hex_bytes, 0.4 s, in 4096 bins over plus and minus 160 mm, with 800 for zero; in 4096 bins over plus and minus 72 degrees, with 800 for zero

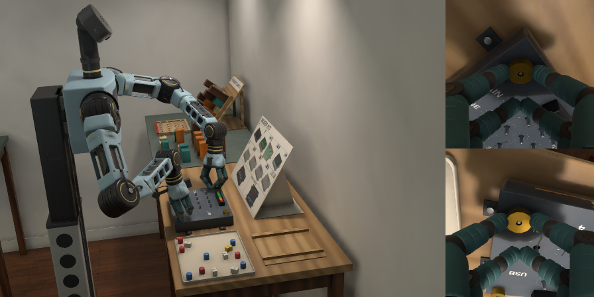R -174 842 1668, 18 98 9, -41 -1 91, 18, tips 19 -18 131, 19 17 131, -19 6 127, -19 -7 127. L -75 842 1899, -9 98 -18, 90 0 -44, 19, tips 18 18 130, 19 -17 130, -19 -6 127, -19 7 127. Base. Camera 902, -2 34 94, 100 4 0

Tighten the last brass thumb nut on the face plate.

7F87FD7F480980883EC067FF7558248008DE83A80088C8228007788198057F98008107FB842BFF80088A81D8007358368007A681380085A816800800800
